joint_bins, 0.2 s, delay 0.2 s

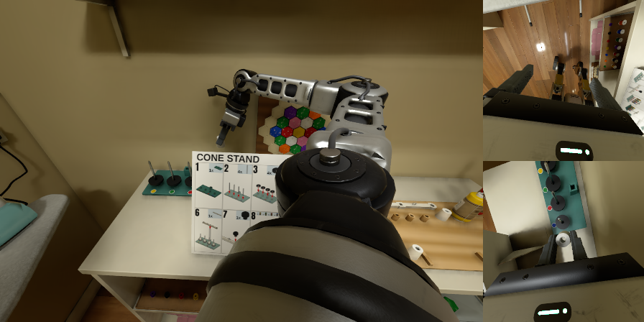R joints 79 102 -78 90 -74 70 -33, 372 -561 230, 40 15 -91, 35 -94 0, 26. L joints 134 42 -115 121 121 -81 69, 340 147 309, 0 0 -100, 0 -100 0, 110. Torso joints 465. Base. Head -66 35. Camera 76 -80 535, 33 -74 -58, -91 -41 0

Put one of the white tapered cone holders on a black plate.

123 120 123 129 125 116 134 0 128 128 128 128 128 128 128 255 128 128 128 128 128 128
